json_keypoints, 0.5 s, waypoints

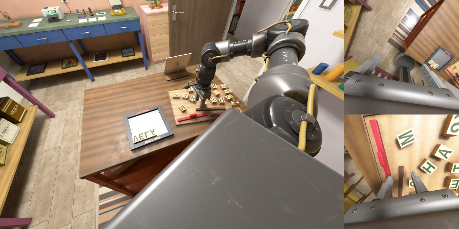R 358 -514 937, 0 0 -100, 91 -42 0, 49. L 583 237 1314, 1 0 -100, 0 -100 0, 110. Base. Head -43 53. Camera 87 -51 1487, 45 -41 -79, -68 -73 -1
{"right": {"points": [357.6, -514.5, 1056.8, 326.0, -499.5, 936.9, 389.1, -528.5, 936.7]}, "left": {"points": [582.0, 237.6, 1434.4, 583.1, 172.2, 1314.6, 582.4, 302.2, 1314.1]}, "base": [0.0, 0.0, 0.000], "head": [-0.751, 0.919]}

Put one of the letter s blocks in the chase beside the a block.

{"right": {"points": [338.5, -624.9, 1045.4, 307.7, -609.7, 925.3, 370.0, -640.6, 925.5]}, "left": {"points": [582.8, 238.1, 1433.9, 583.8, 172.7, 1314.2, 583.1, 302.7, 1313.6]}}
